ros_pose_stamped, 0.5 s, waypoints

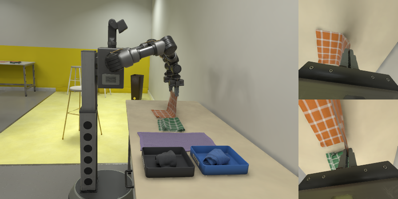R 561 11 1010, 10 0 -99, 99 0 10, 4. L 561 219 1009, 10 0 -99, 99 0 10, 3. Base. Camera 56 -1819 1385, 15 96 -22, 99 -14 5
right_pose: {position: {x: 0.5608, y: 0.0107, z: 1.0097}, orientation: {x: 0.707, y: 0.705, z: 0.038, w: 0.035}}
right_gripper: {position: 0.0043}
left_pose: {position: {x: 0.5615, y: 0.2187, z: 1.0091}, orientation: {x: 0.707, y: 0.705, z: 0.036, w: 0.036}}
left_gripper: {position: 0.0034}
base: {forward: 0.0000, left: 0.0000, turn_left: 0.000}

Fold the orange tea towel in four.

right_pose: {position: {x: 0.5620, y: 0.0094, z: 1.0088}, orientation: {x: 0.706, y: 0.706, z: 0.037, w: 0.035}}
right_gripper: {position: 0.0000}
left_pose: {position: {x: 0.5625, y: 0.2174, z: 1.0094}, orientation: {x: 0.707, y: 0.706, z: 0.037, w: 0.036}}
left_gripper: {position: 0.0000}
base: {forward: -0.0001, left: 0.0000, turn_left: 0.000}
